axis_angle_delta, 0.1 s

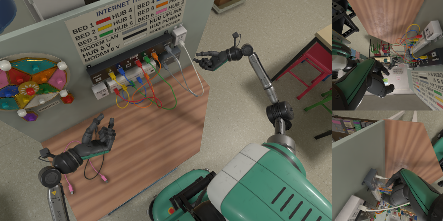R 637 -273 283, 53 84 12, 2 12 -99, 10, tips 15 29 125, 15 65 126, 7 43 74, -9 40 66, -22 39 59. L 512 239 438, 50 -80 32, 29 51 81, 17, tips 15 -25 125, 16 -69 125, 6 -43 74, -10 -40 66, -21 -39 60. Base. Camera 237 261 1099, 28 -29 -92, -55 -83 9

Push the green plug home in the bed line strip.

right position: 0.6 0.9 -4.4; rotation: 0.95 -0.22 0.23 6.4; gripper: 1.0; thumb: 0.0 0.0 0.0; index: 0.0 0.0 0.0; middle: 0.0 0.0 -0.1; ring: 0.0 0.0 -0.1; little: 0.0 0.0 0.0
left position: -0.1 0.0 0.1; rotation: -0.18 -0.98 0.04 0.1; gripper: 1.7; thumb: 0.1 0.1 0.0; index: 0.0 0.0 0.0; middle: 0.0 0.0 -0.1; ring: 0.0 0.0 -0.1; little: 0.0 0.0 0.0
base: 0.0 0.0 0.0
